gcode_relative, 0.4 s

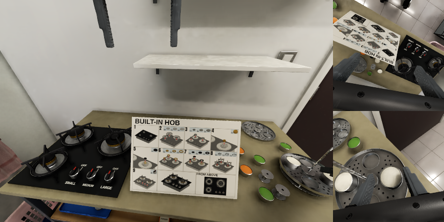R 307 -690 93, 53 -46 -71, -66 -75 0, 57. L 403 -5 534, 0 0 -100, 0 100 0, 110. Base. Camera 129 -13 543, 84 -12 -53, -14 -99 0

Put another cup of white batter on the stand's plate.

T1 G91 G1 X5.5 Y51.3 Z62.2 A0.0 B0.0 C4.8 S57.1
